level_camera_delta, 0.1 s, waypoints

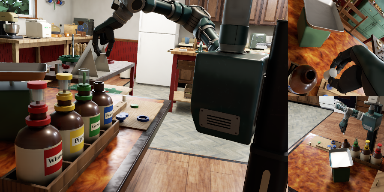R -146 110 1013, 2 100 1, -94 1 33, 15, tips 15 30 124, 24 62 125, 6 59 125, -10 42 57, -21 41 52. Base. Camera 1202, 2 25 97, 100 -7 0

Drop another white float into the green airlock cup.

R477487421499493500486t502508499i499495499m500499500r500500500l501500500 B500501500
